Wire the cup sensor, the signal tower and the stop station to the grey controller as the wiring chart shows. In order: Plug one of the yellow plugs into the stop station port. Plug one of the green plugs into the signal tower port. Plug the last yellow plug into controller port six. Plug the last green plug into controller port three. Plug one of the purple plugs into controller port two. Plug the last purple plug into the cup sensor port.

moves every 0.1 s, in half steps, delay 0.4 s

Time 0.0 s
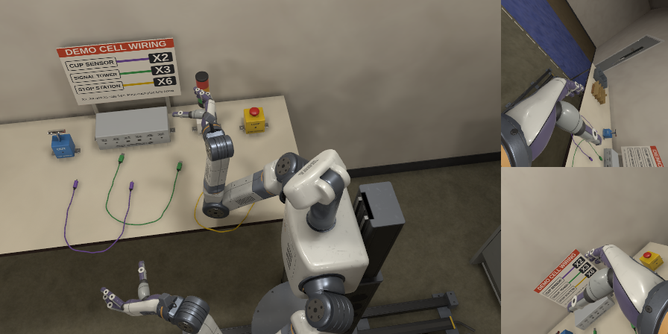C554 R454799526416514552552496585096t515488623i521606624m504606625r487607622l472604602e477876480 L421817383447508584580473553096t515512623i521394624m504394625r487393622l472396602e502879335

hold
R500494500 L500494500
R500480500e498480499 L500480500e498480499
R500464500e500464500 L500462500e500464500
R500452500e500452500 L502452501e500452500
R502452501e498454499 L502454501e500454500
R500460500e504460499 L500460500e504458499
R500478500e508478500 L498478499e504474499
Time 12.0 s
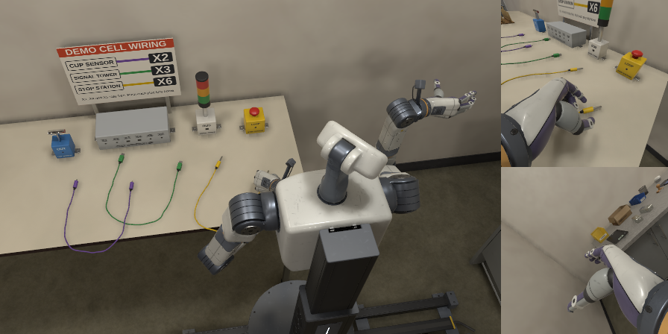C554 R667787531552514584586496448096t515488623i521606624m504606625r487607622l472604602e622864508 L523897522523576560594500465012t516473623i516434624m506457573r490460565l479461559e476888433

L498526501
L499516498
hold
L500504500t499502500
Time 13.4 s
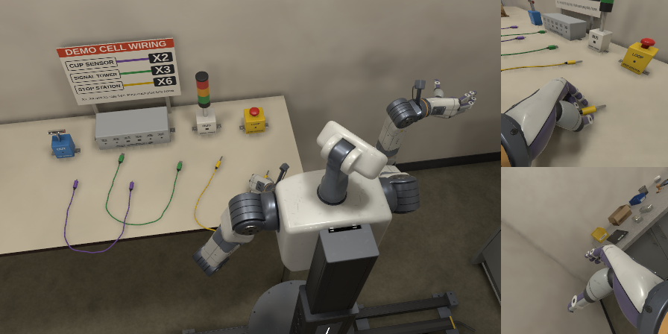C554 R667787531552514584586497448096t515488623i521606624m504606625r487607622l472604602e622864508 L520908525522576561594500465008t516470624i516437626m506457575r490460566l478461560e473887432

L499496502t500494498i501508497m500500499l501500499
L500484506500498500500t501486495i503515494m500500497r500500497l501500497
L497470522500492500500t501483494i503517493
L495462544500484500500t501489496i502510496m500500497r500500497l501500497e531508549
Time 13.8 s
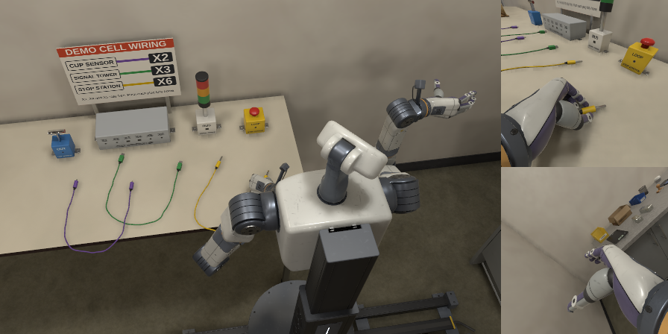C554 R667787531552514584586497448096t515488623i521606624m504606625r487607622l472604602e622864508 L520908525523576561594500465004t516468625i516441627m506457575r490460566l478461560e473887432

L492468567500476500500t501492497i501508497m500500497r500500497l501500498e546508568
L490482581500470500500m500500497r500500497l500500498e561504577
L490492589500466500500m500500497r500500497l500500498e567498583
L491496593500466500500t501490497i501509497m500500497r500500497l500500498e568490585
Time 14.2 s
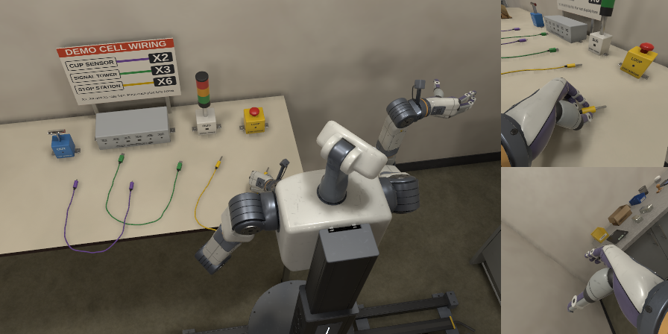C554 R667786531552514584585497448096t515488623i521606624m504606625r487607622l472604602e622864508 L519903530519576562595500470002t515467624i516443625m507456571r490460563l479461557e477888437

L491496593500466500500t502488497i502511496m500500497l500499498e568482587
L491496591500466500500t502486496i502513495m500500497r499499498l500499498e564474586
L490496581500470500500t502484495i502515494m500500497e554470579
L493498565500478500500t502483494i503516493l500499499e534470567
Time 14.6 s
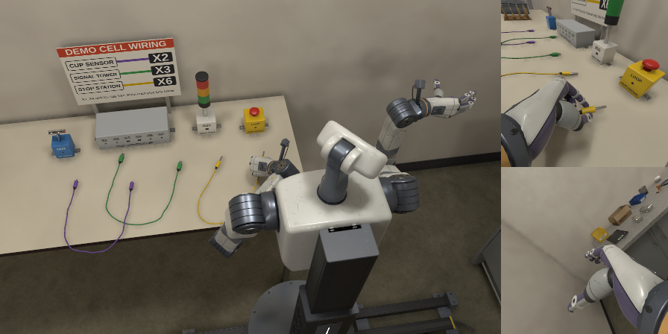C554 R667787531552514584585496448096t515488623i521606624m504606625r487607622l472604602e622864508 L517901548505576565600500493003t515467624i516443625m507456568r491460559l479461554e490887453

L493498550500486500500t502481493i503518492m500499498r500499499e514472552
L495498538i503518493l500499499e499476539
L495498524t502484495i502515495r500499499l500499499e495484524
L497500510t502490497i502509497r500499499e495494509
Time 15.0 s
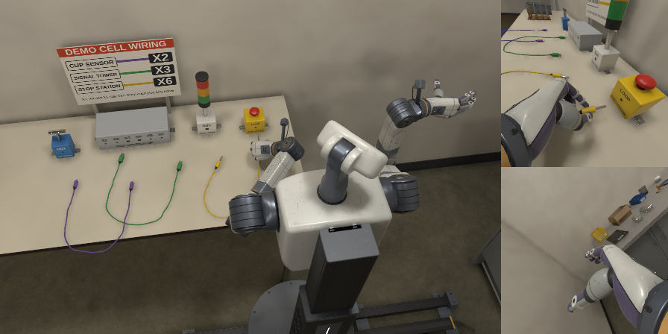C554 R667787531552515584585497448096t515488623i521606624m504606625r487607622l472604602e622864508 L515900565491576564599500513002t516467624i516443625m507456564r490459557l479460552e501881469

L499500502t501492498i501508497
Lr500498499
Lt501492498
L499500502
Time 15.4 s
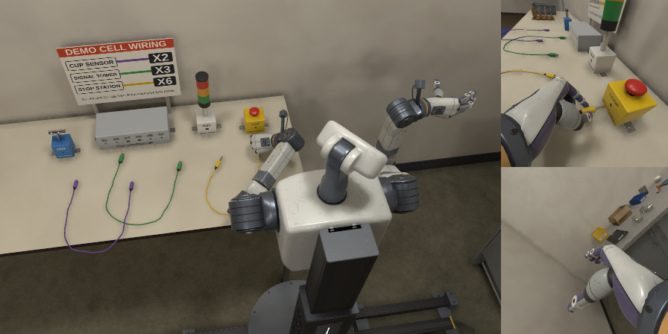C554 R667787531552514584585496448096t515488623i521606624m504606625r487607622l472604602e622864508 L514900570490576564599500516003t516467624i516443626m507455563r490458556l478458551e501878475

L498502508498498499500
L497502516
L499500518498498499500
L499498516e496486520
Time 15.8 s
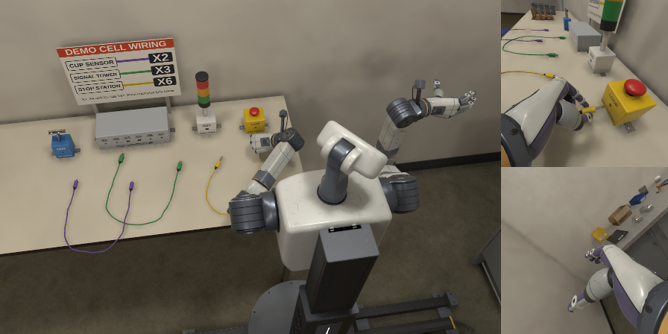C554 R667787531552514584586496448096t515488623i521606624m504606625r487607622l472604602e622864508 L514900570490576564599500516003t516467624i516443625m507455563r490457555l478458551e501878475

L498500514e489484522
L495500515e488486517
L497500516e496488513
L498500514t502491497i501507498
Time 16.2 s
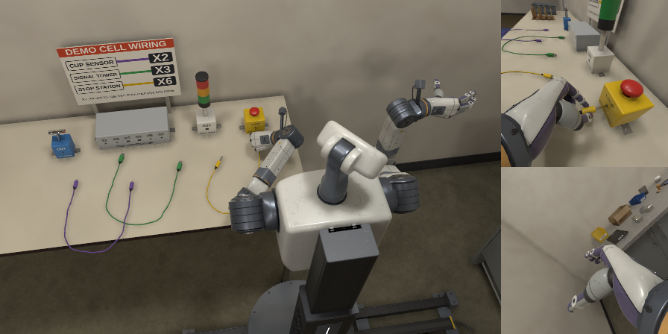C554 R667787531552514584585496448096t515488623i521606624m504606625r487607622l472604602e622864508 L513900574489577563598500517003t516467624i516443625m507455563r490457555l478458551e502876478

hold
Lt503489497i501509497
Lt503488497i502512496
Lt503486496i502514495
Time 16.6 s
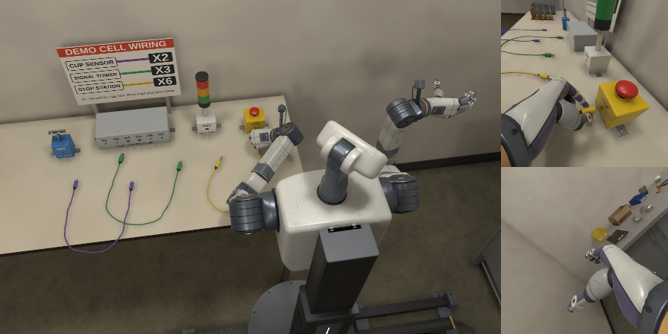C554 R667786531552514584585496448096t515488623i521606624m504606625r487607622l472604602e622864508 L513900577489577563598500517003t515467624i516443625m507455563r490457555l478458551e500873481

Lt504484495i503516494
Lt502492498i501508498
L499502502t500501500i500499500
L500504500502502501500t500503500i500498500
L503506497504504501500t500504500i500496500
L504506495504506501500t500506500i499493500m500500502r500501502l500501501
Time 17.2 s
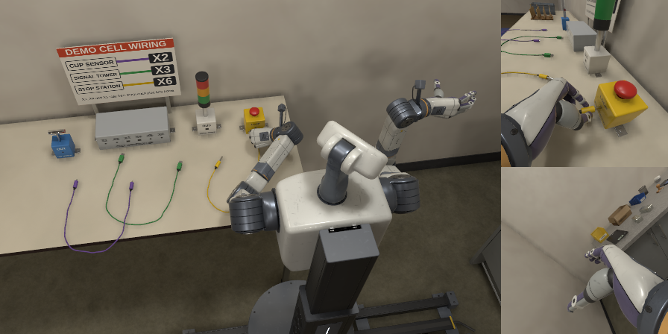C554 R667786531552514584586497448096t515488623i521606624m504606625r487607622l472604602e622864508 L513900577489577563598500517002t515466624i516442626m507455563r490457555l478458551e500873481

Lm500500504r500504504l501503503
Lt500501500m500501504r500501505l500501504
Lm500501507r500501503l500501503
Lt500499500m499500504r500500506l501500505
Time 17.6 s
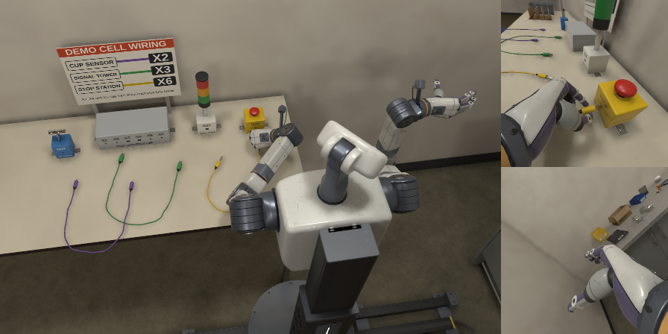C554 R667787531552514584586496448096t515488623i521606624m504606625r487607622l472604602e622864508 L513901576490576564599500515009t515471624i516437626m507455563r490457556l478458551e500874480

Lt500495501i501507500m499500506r500501506l501501505
hold
L499500498t500496500i501507499
L500500500t500494500i501507500
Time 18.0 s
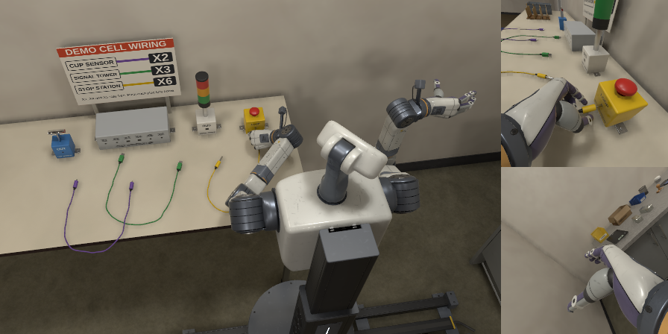C554 R667787531552514584586496448096t515488623i521606624m504606625r487607622l472604602e622864508 L513901576491576565599500514012t515472624i515433626m507456570r490459562l478461556e499874480

L499500502t500494500i500501500
Lt501488496i502512496m500500499r500500499l500500499
L499500502t503477490i504524489m500500497r500500497l500500498
Lt504468484i506533482l501500497
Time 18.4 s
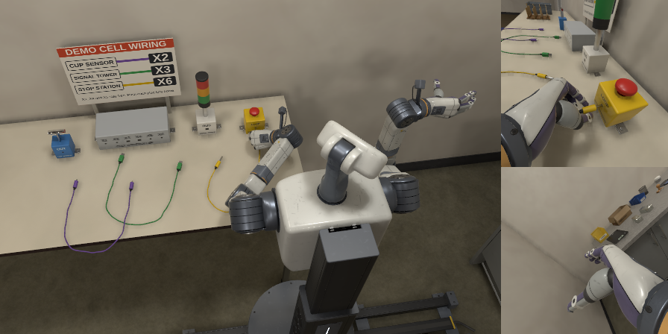C554 R667787531552514584586496448096t515488623i521606624m504606625r487607622l472604602e622864508 L513901576491576565599500514004t515468625i516440626m506456574r490460566l479461559e499875479

Lt504469485m500500497r500500497
Lt504468485i506533483m500500497r500500497l501499497
L501500502m500500497r500500497
L499500510i506532483m500500497r500500497l500500498
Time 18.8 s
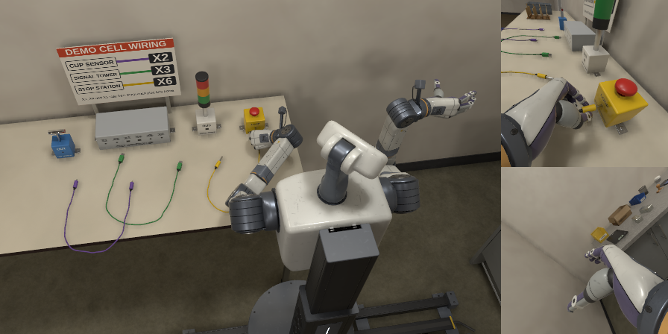C554 R667787531552514584586496448096t515488623i521606624m504606625r487607622l472604602e622864508 L513901576491576564599500514001t515465624i516442625m506456572r490460564l479461557e499874480

L499502518m500500497r500500497l500500498
L497502524
L497502524m500500497r500499498l500499498
L496502526e501486519
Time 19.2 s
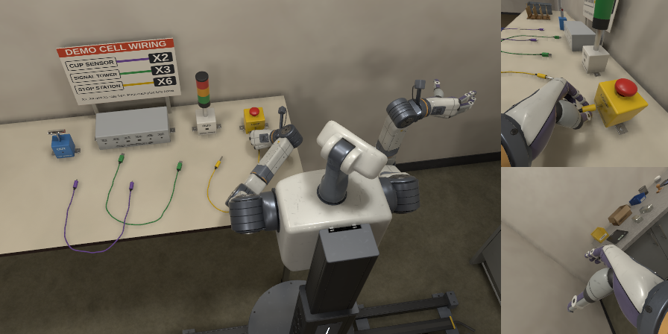C554 R667786531552514584586497448096t515488623i521606624m504606625r487607622l472604602e622864508 L513901577490576564599500515001t514464624i516442626m506456568r490460560l479460554e500874480

L496502528t507469485m500500497r499499498e496482522
L496502528e496482522
L496504526m500499498r499499499l500499499e496482520
Lt506468485
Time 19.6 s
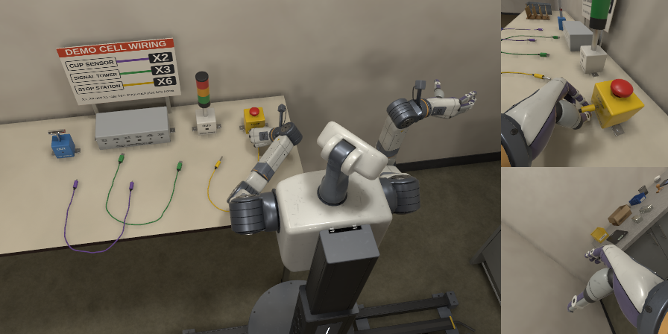C554 R667786530552514584586497448096t515488623i521606624m504606625r487607622l472604602e622864508 L513901579490576564599500515001t513464624i516442626m506456565r491459558l479460552e501872483

hold
Lt506469485r500498499
hold
hold
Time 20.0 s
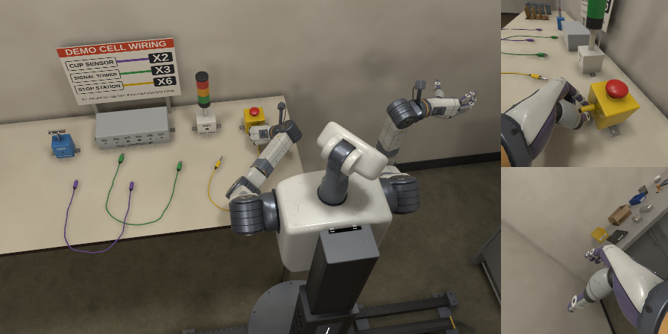C554 R667786530552514584585497448096t515488623i521606624m504606625r487607622l472604602e622864508 L513901581490576564599500515001t513464624i516441626m506455563r490458556l478459551e500870485

L497502511
L498502506
L500500500
L501500496
hold
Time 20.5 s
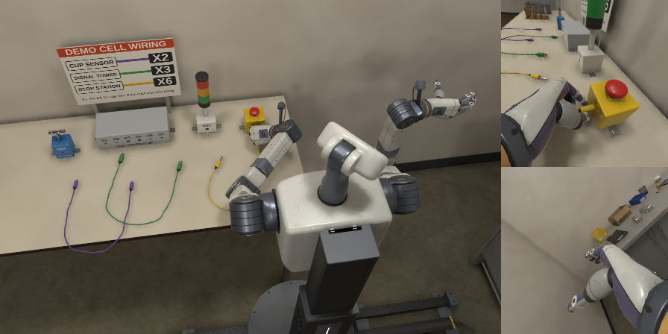C554 R667786530552514584585497448096t515488623i521606624m504606625r487607622l472604602e622864508 L513901582490576564599500515001t512464623i516441626m506455563r490457556l478459551e499870485

hold
Lt503476490i504526488
L501500502t501491497i501509497
Lt500501500i499499500
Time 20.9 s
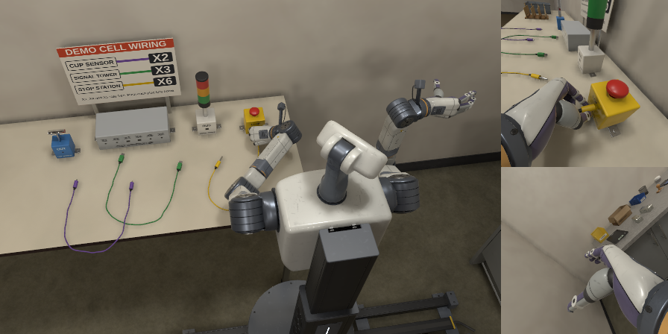C554 R667787531552514584585496448096t515488623i521606624m504606625r487607622l472604602e622864508 L513901581491576565599500515001t514464624i516441626m506455563r490457556l478459551e499871484

L499496502t500503500i499497500
L500486492t500505500i499496500
L500472479t501517500i500485499m500501505r500502504l500500503
L492462464t501515500m500501504r500501503l500501503
L476458453500502500500t501510500i500492499m500501507r500502507l501502506
L458456437500506500500m500500506r500501504l500501503e432518461
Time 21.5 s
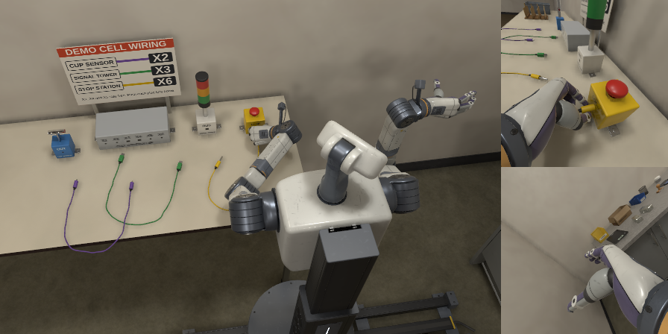C554 R667787531552514584585496448096t515488623i521606624m504606625r487607622l472604602e622864508 L513900581491576565599500514006t514467624i516437626m506455562r490457556l478459551e499871484

L442456428500508500500m500500506r500500504l500500503e416518452
L426462428500508500500m500500504r500500502l500500502e410514444
L413472434500510500500r500500502e406508436
L402484443501512502500r500500502e402500429
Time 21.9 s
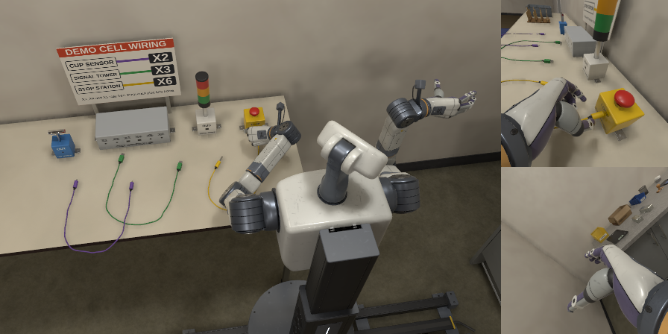C554 R667787531552514584586497448096t515488623i521606624m504606625r487607622l472604602e622864508 L509891571492576565599500512025t515481624i515425625m506456570r490459562l478460556e490874479

L395496452501512502500r500500502l501500501e402492423
L390500456500512500500r500501501e402482416
L390500456500512500500r500501501e405472413
L390500456502512501500l500501501e408462410
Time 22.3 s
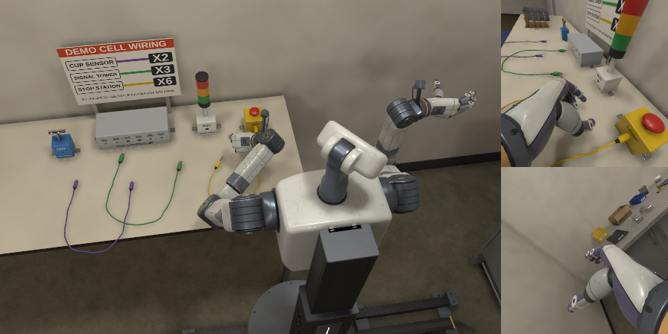C554 R667787531552514584586496448096t515488623i521606624m504606625r487607622l472604602e622864508 L492885558497575566600500505026t515481624i515425625m506456574r490459565l478460558e470876466

L388502456502512501500e409452406
L394512456500512500500e417444406
L401524456500512500500e430438408
L413538457500510500500e444440414
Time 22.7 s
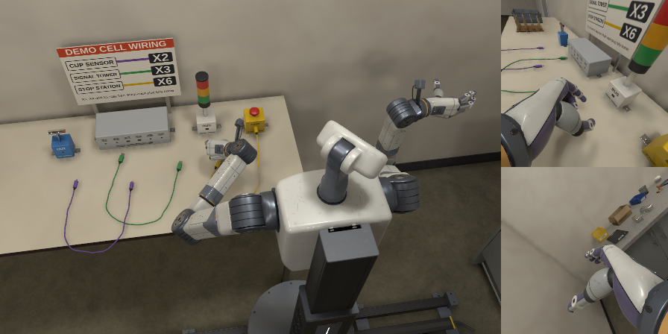C554 R667787531552514584586496448096t515488623i521606624m504606625r487607622l472604602e622864508 L469885549502575566600500496026t515481624i515425625m506456574r490460566l479461559e450870448

L427546459502508501500
L447542467500506500500
L465530479500504500500
L484514491
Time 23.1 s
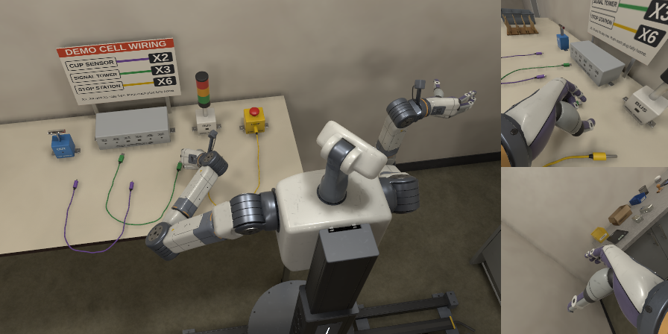C554 R667786531552514584586496448096t515488623i521606624m504606625r487607622l472604602e622864508 L448890540508575566599500488026t515481624i515425625m506456574r490460566l478461560e435858430

L495506496
hold
hold
L492512506t500496500i499504500
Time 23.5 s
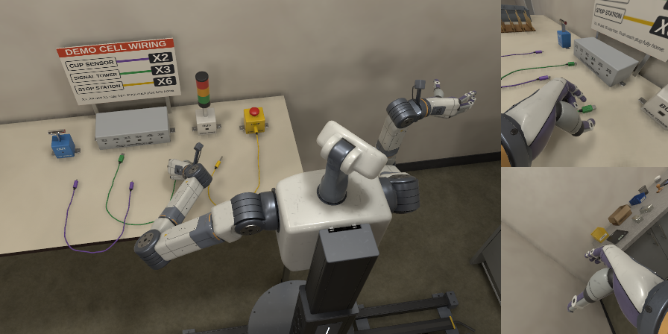C554 R667787531552514584586496448096t515488623i521606624m504606625r487607622l472604602e622864508 L440896535510574566599500484026t515481624i515425625m506456574r490460566l478461560e432853422

L484524512
L478534518t500496500i500504500
L478538518t500497500i500504500
L483536514t500501500i500501500
L492530506t501492499i501508499m500500499r500500499l500499499
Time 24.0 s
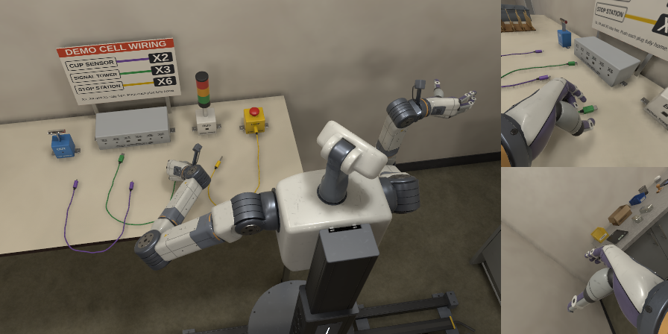C554 R667787531552514584585497448096t515488623i521606624m504606625r487607622l472604602e622864508 L439899536510574566599500485022t515479624i515428625m506456574r490460566l478461560e433854423

L498526501t500498500i500501500m500500501r500500499l501500500e505508506
L500522500t501492498i501509498m500500499l501500499
L499514502t500503501i500498501m500500501r500500501l501500500
Lt500495499i500506499m500500499r500500499l500500499
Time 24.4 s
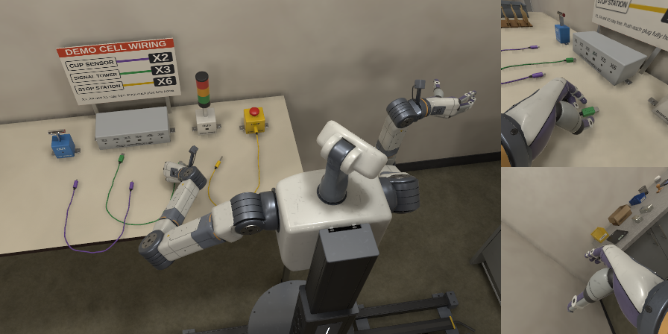C554 R667787531552514584585496448096t515488623i521606624m504606625r487607622l472604602e622864508 L435906539510574566599500484017t515476624i515431625m506456574r490460566l478461560e435858424

L500502500t498504501i499495501m500500501r500500501l500500501
Lt498504501i499495501
Lt498506501i499493501r500500501
Lt498507501i499493501
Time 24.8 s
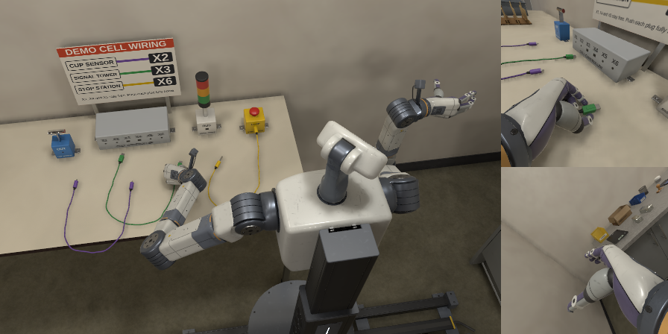C554 R667787531552514584586497448096t515488623i521606624m504606625r487607622l472604602e622864508 L435908540510574566599501485011t516472623i516435625m506456574r490460566l479461559e435858425

Lt498507501i499494500
Li499495500
hold
Lt497504501
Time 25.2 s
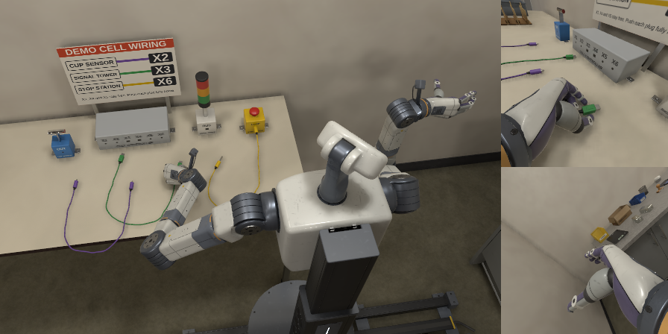C554 R667787531552514584586497448096t515488623i521606624m504606625r487607622l472604602e622864508 L435908540510574566599501485016t516475624i515431625m506456574r490460566l479461560e435858425

Lt499497500i501502500r500500499l500500499
Lt499491498i501508499m500500498r500500498l500500498
Lt500485496i502514497m500500497r500500497l501500497
L498506499t501476492i503522493m500500497r500500497
Lt502471489i504526489m500500497r500500497l501500497
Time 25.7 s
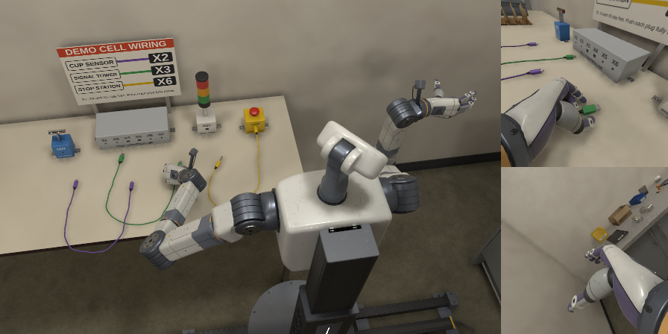C554 R667787531552514584586497448096t515488623i521606624m504606625r487607622l472604602e622864508 L435908540510574566599501485021t516477625i515427625m506456574r490460566l479461560e435858425

L500500500t501479492i503520492m500500497r500500497
L500498500t501479491i502522491m500500497r500500497l500500498
Lt501481492i501521492m500500497r500500497l500500498
Lt501489496i502513496m500500497l500499498
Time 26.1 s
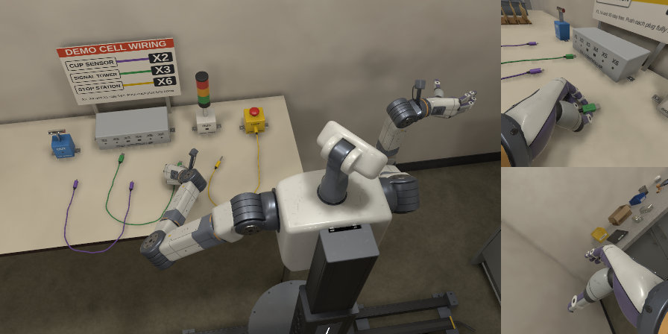C554 R667787531552514584586496448096t515488623i521606624m504606625r487607622l472604602e622864508 L435909540510574566599500484003t517465622i517439623m506456571r490460564l479461557e435859425

Lt500495498i502507498m500500497r500499497l500499498
L501498502m500500497l500499498
L504484507500498500500t500491498i501510497
L512470514500496500500t500489498m500499498r500499499l500499499
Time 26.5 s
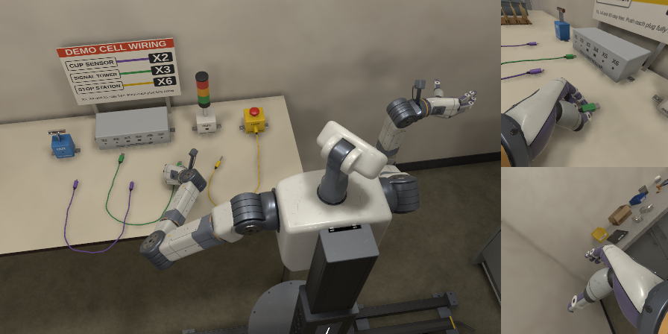C554 R667787531552514584586496448096t515488623i521606624m504606625r487607622l472604602e622864508 L435909539510574566599501485001t517464622i516439624m506456567r490460560l479461554e435858425

L532464533500490500500
L552466551500484500500
L569476569500480500500t502487496i502513496r499499499l500499499e561558589
L576490575498476499500t501489497i501512497e575556604
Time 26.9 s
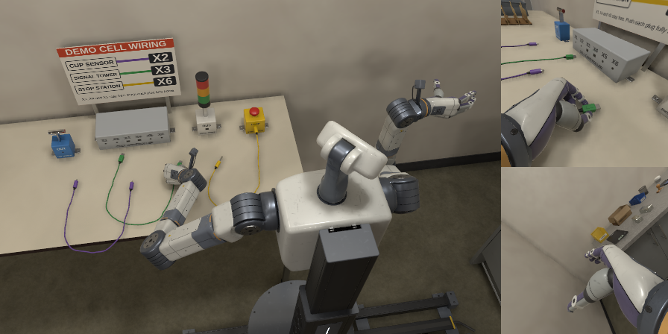C554 R667787531552514584586496448096t515488623i521606624m504606625r487607622l472604602e622864508 L436907540509574566599501485003t516465623i516439624m507456564r490459557l479460552e436859426

L581496579498476499500t501487496i502514496r499499499e586548611
L579498576498476499500t501489496i502512496r500499499e588536610
L567496568500480500500e580520595
L550496557500484500500r500499500e563508575
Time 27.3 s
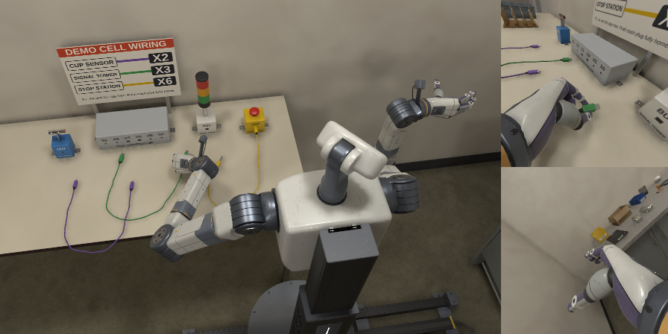C554 R667786531552514584585497448096t515488623i521606624m504606625r487607622l472604602e622864508 L447901551502574567600500497002t516464623i516438624m507455563r490458556l478458551e447869442

L527498543
L507500533500496500500
L498500520
hold
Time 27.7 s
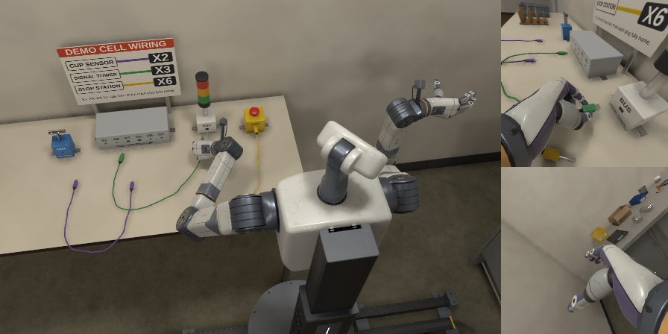C554 R667787531552515584585496448096t515488623i521606624m504606625r487607622l472604602e622864508 L461900566492575566599500512002t516465623i516439624m507455563r490457555l478458550e463874462

hold
hold
hold
hold
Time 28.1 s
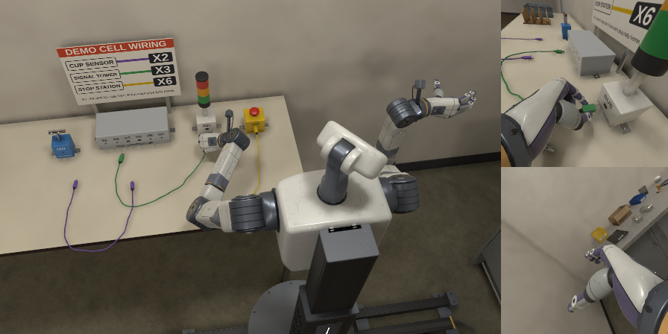C554 R667787531552514584585496448096t515488623i521606624m504606625r487607622l472604602e622864508 L463900572490575565599500515002t516465623i516439624m507455563r490457556l478458550e467874467

hold
L500500508502498501500
L501502517504498501500
L500500521
L499502516
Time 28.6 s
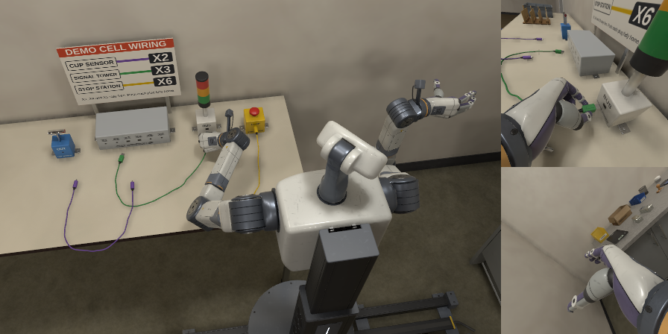C554 R667787531552514584586496448096t515488623i521606624m504606625r487607622l472604602e622864508 L463900572490575565599500515002t516465623i516439624m507455563r490457556l478458550e467874466

L499500510
hold
hold
hold
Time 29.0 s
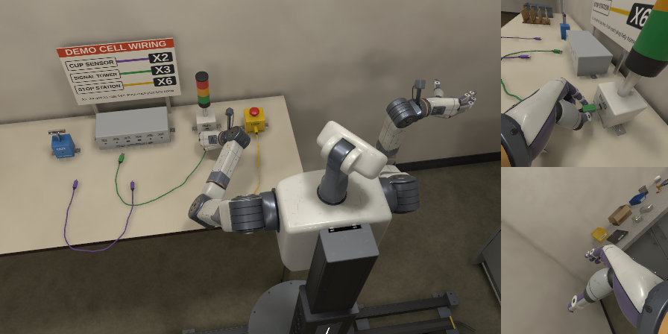C554 R667787531552514584585496448096t515488623i521606624m504606625r487607622l472604602e622864508 L463900575489574566599500516002t516465623i516439624m507455563r490457556l478458550e468873469

hold
Lt503487496i502513496
L501500504t503486495i502514495
L502502513t503488496i502512496
